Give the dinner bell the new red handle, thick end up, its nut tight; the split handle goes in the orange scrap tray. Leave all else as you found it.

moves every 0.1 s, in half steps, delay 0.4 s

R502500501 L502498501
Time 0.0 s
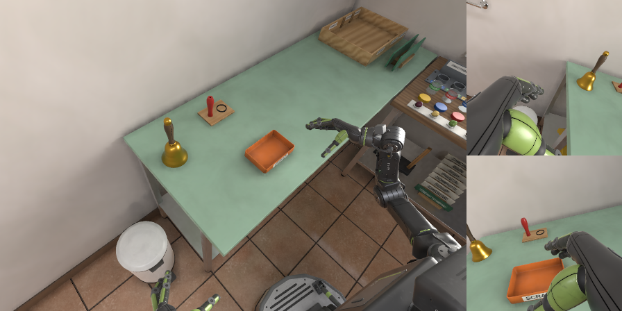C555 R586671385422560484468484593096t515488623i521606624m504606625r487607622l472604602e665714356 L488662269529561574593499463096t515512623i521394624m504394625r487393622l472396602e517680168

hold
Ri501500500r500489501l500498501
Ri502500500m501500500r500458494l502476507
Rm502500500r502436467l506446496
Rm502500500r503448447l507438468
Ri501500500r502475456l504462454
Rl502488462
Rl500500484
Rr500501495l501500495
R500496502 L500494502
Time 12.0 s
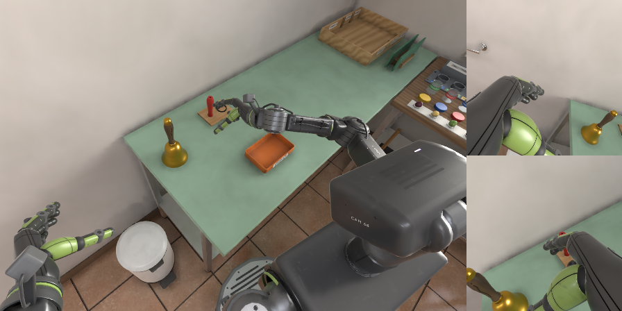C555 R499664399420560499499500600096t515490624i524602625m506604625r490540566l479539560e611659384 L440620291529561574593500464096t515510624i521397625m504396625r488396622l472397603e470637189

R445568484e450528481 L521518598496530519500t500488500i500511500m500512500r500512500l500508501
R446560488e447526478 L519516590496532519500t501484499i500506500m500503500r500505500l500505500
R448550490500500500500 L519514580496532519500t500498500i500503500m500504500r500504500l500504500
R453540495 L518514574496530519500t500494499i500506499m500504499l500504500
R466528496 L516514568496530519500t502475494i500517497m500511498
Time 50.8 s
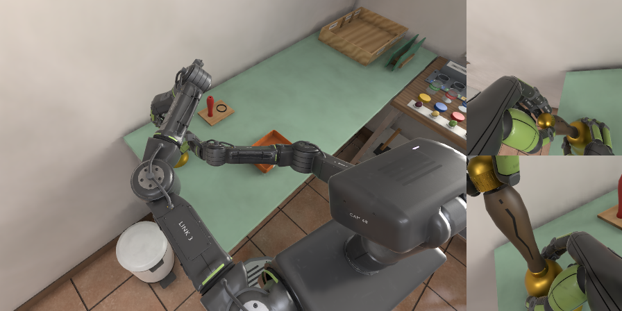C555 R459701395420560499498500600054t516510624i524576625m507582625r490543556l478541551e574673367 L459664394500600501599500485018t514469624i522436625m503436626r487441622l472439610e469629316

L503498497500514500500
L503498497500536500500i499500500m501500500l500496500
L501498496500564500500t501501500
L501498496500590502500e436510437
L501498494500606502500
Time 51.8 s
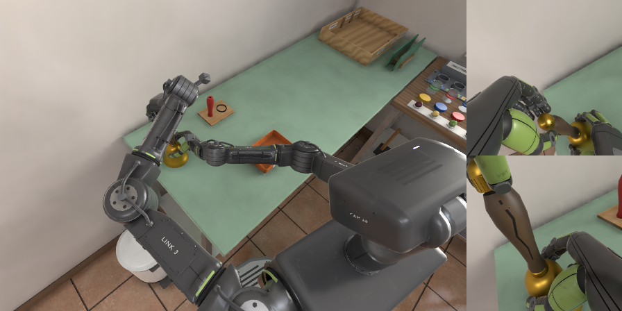C555 R459701395420560499498500600054t515510625i524576625m507582625r490543556l478541551e574673367 L459664393499600500569500428027t515474624i521433625m504432626r487432622l472429610e456631303

L501498498500592500500t500496500i500505500m500505500r500505500l500505500
L501498498500580502500
L502498500500564502500i501500500m500506500r500505500l501506499
L501498498500536500500t500497500m500500499r500505500l501507499
L501498496500510500500t500501500i500501499m500501499r500505500
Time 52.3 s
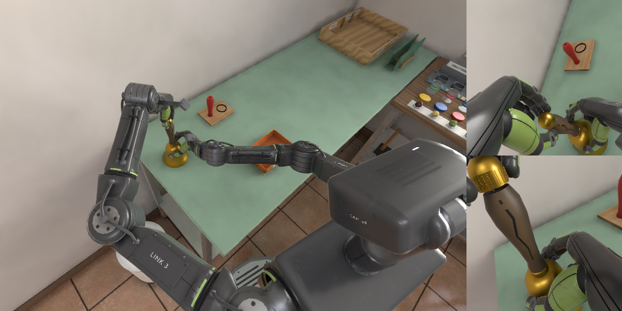C555 R459701395420560499499500600054t515511625i524576625m507582625r490543556l478541551e574673367 L459664393500600500482500402027t515474624i521433625m504432626r487432622l472429610e451636297

L501498496500482500500t500495499i499506499m500503499l500504500
L504498499500456500500t501490497i499509498m500505498
L504496499500432500500t501486496i499510498m500506498r500501500e468496460
Re497502497 L504496499500416500500t502485496m500506498
L504496499502408500500t502488496
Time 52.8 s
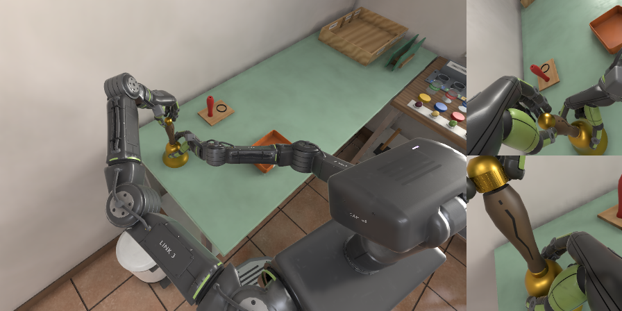C555 R459701395420560499498500600054t515510625i524576625m507582625r490543556l478541551e574673367 L459664393500600500440500420021t515470624i522434625m504435625r487440622l473439609e457635305

L504498501502406500500t502486496i500509497
L505498503500404500500t501487496
L505498503500398498500
L505498503500392498500
L505498503500388500500
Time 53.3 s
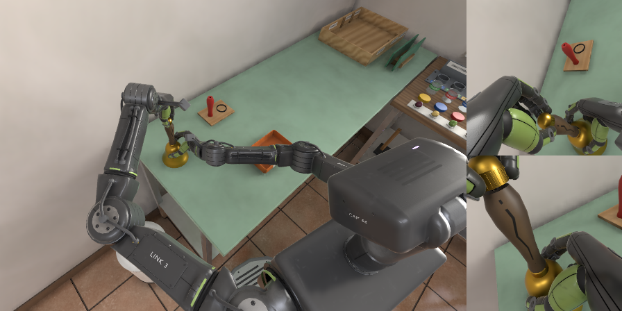C555 R458701395420560499498500600054t515510625i524576625m507582625r490543556l478541551e574673367 L459664393500600500498500400017t515468624i521436626m504436625r487442622l473440609e450635296

L503498503500392500500
L502498501500412500500
L502498500500438500500t501490497i499506498m500504498
L504498499500468500500t501497500i500502500m500501500
L504498499500496500500t500501500i500498500m500499500r500499500l500499500
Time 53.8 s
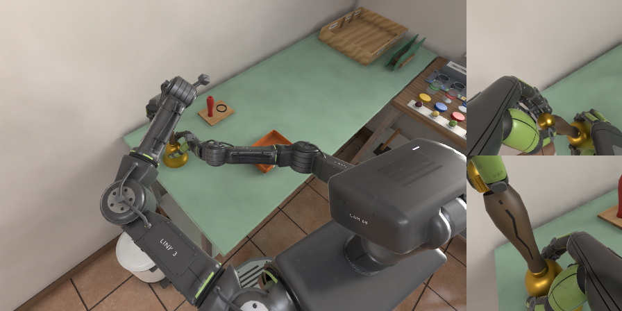C555 R458701395420560499499500600054t515510625i524576625m507582625r490543556l478541551e574673367 L459664393500600500581500441017t515468624i522437625m504436625r487442622l473440609e458630306

L503498497498524500500t500503500i500497500m500497500r500496500l500496500e485496487
L503498497498550500500t500503500i500497500m500497500
L503498497500580500500i500498500
L501498496500602500500m500499500e432516432
L501498494500612500500r500496500l500496500
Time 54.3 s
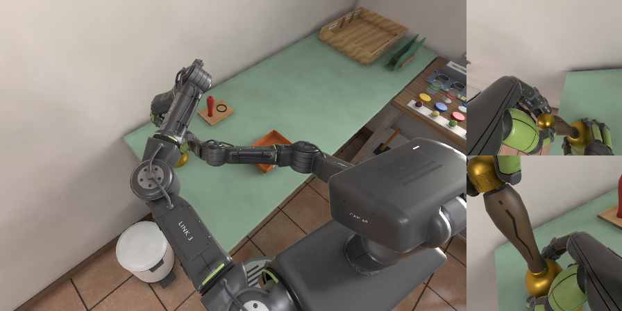C555 R459701395420560499498500600054t515510625i524576625m507582625r490543556l478541551e574673367 L459663394499600501599501484019t514469624i522436625m503435626r487442622l473440609e468629315

L501496496500612500500t501501500r500494500l500494500
L501498496500606500500t501502500l500494500
L501498498502600500500m501500500
L500498498502596500500
L500498498502594500500
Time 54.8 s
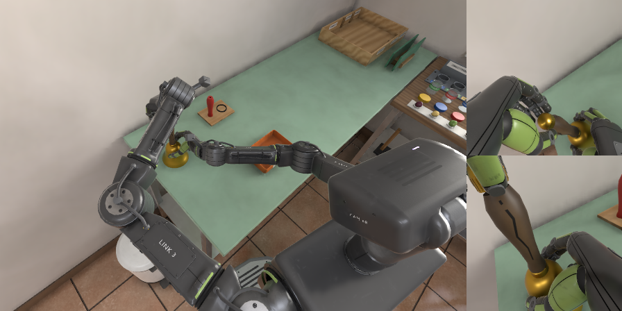C555 R459701395420560499499500600054t515510625i524576625m507582625r490543556l478541551e574673367 L459664393500600500561500421025t514472624i522433625m503432626r487437622l473436609e454631301

L502498500500588500500t500496500i499505500m500506499r500505500l500505500
L502500500500572500500
L502498500500550502500t500496500i500505500m500506500r500506500l500505500
Lt500496500i500500499m500499500r500506500l500505500
L501498496500494500500t500495499i500504499m500501500l500505500
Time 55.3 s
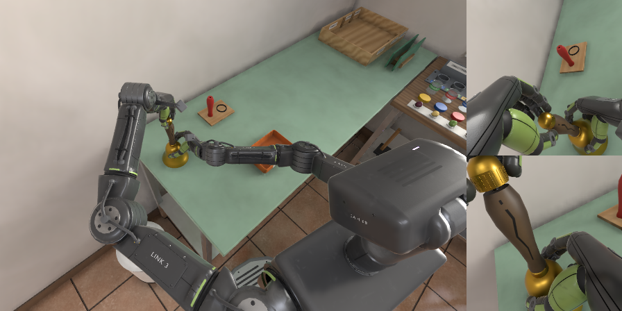C555 R459701395420560499499500600054t515510625i524576625m507582625r490543556l478541551e574673367 L459664392500600500473500404027t515474624i522433625m504432626r487432622l472430609e452637298

L501498496500468500500t500489497i500507498m500502498e479504474
L504496499500446500500t501485495i499511498m500506498
L504496499500424500500i499510497
L504496501502410500500t502489497m500507498r500501500l500501500
L504496501502408500500t502487496
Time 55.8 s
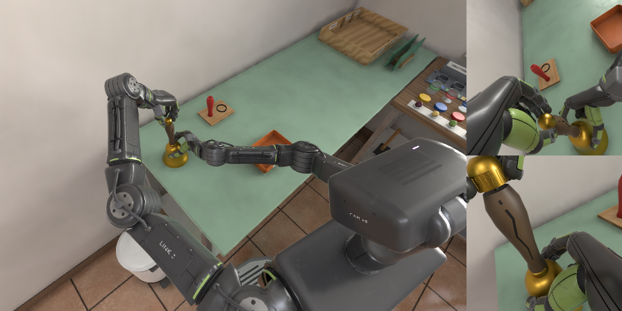C555 R459701395420560499498500600054t515510625i524576625m507582625r490543556l478541551e574673367 L459664393500600500442500419020t515470624i521435625m504435626r487441622l472438609e457636305

L504496501500406498500i499510497
L504496501500400498500t501486495
L505498503500394500500
L503498503500390500500
L503498503500388498500e567478573
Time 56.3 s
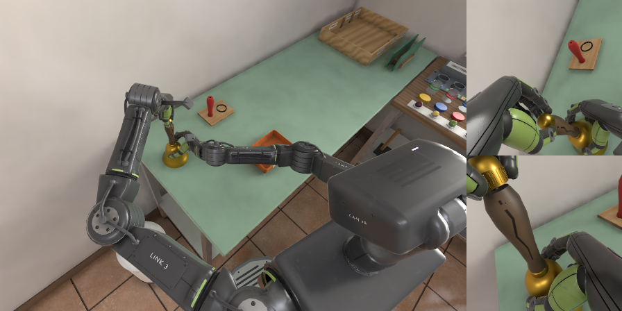C555 R458701395420560499498500600054t515510625i524576625m507582625r490543556l478541551e574674367 L459664393500600500506500400017t516468624i521437625m503436625r487442622l472440609e450635296

L502498501500400500500
L504496501500424500500t501486496i500509498
L504498499500454500500t500493498i500504499m500503499
Lt500501500i500499500m500500499
Lt500503500i499497500m500498500r500497500l500497500
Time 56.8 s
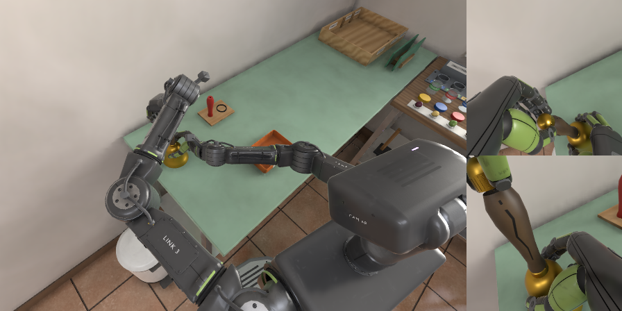C555 R458701395420560499498500600054t515510625i524576625m507582625r490543556l478541551e574674367 L459664394500600500586500450017t515469624i521437625m503436625r487442622l472440609e460630308

Lt501504500i499497500m500497500r500496500l500496500
hold
Lt500501500
hold
L502498500500514500500
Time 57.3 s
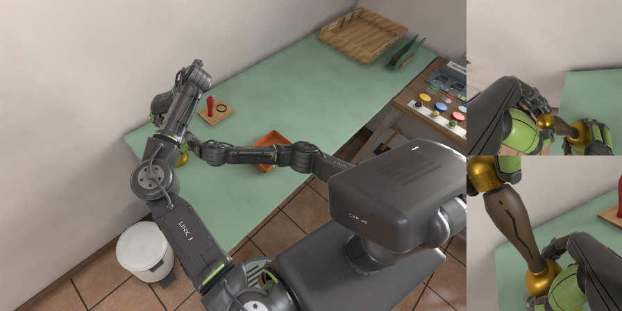C555 R459701395420560499498500600054t515510625i524576625m507582625r490543556l478541551e574674367 L459663394500600501599501485021t515470624i521435626m503435625r487442622l472440609e469628315

L503498497500536500500
L501498496500564500500i500499500m500499500r500499500l500499500
L501498496500592500500t500501501i501499500r500493500l500493500e436508439
L501496496500608500500m501500500
L502496493500612502500
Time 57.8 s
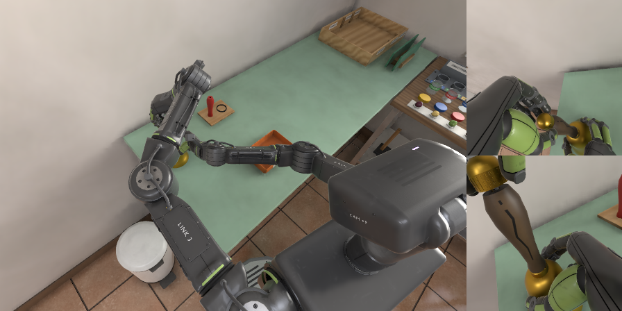C555 R459701395420560499498500600054t515510625i524576625m507582625r490543556l478541551e574674367 L459663394500600500597500477025t515472624i520433626m503432626r487438622l472436609e468629315

L503498495502608501500t500501500
L501498498502602500500
L500496498500598500500
L500496498500596500500
L502498500502594500500t500495500i500506500m500505500r500505500l500505500
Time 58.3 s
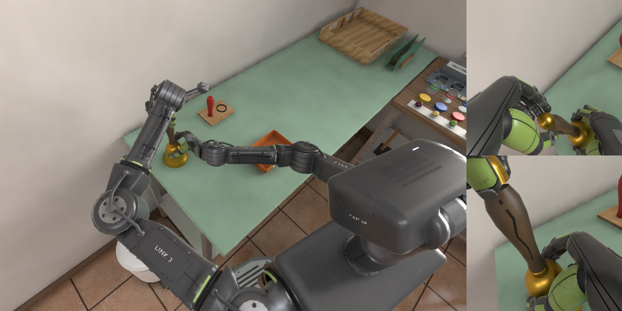C555 R459701395420560499499500600054t515510625i524576625m507582625r490543556l478541551e574674367 L459664393499600500544500410027t515474625i521432626m504432626r487432622l472430609e453632300

L502498500502580500500m500506500r500506500
L501500498500562502500t500495500i500506500m500506500r500506500l500505500
L501498498500536502500t500496500i500501499m500500499r500506500l500505500
L501498498500510500500t500495499i500505499m500502499r500506500l500507500
L501498498500480500500t501488496i499508497m500504498e488500482
